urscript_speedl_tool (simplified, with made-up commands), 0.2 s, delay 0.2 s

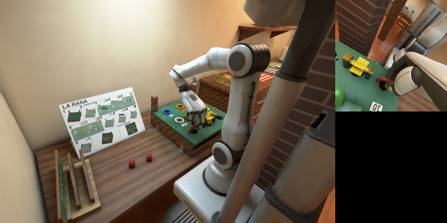R 186 539 768, 6 100 0, 60 -3 -80, 13, tips 21 48 177, 34 82 179, 9 83 178, -15 61 79, -31 60 73. Base. Camera 705, 3 52 85, 100 -5 0

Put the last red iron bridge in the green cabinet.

speedl(in_tool([0.087, -0.027, -0.077, 0.07, 0.02, -0.35]), a=5)
rq_move(196)
set_thumb([0.000, 0.006, 0.000])
set_index([0.000, 0.000, 0.000])
set_middle([0.000, 0.000, 0.000])
set_ring([0.001, -0.005, 0.024])
set_little([0.006, -0.007, 0.018])
set_base([0.000, 0.000, 0.00])
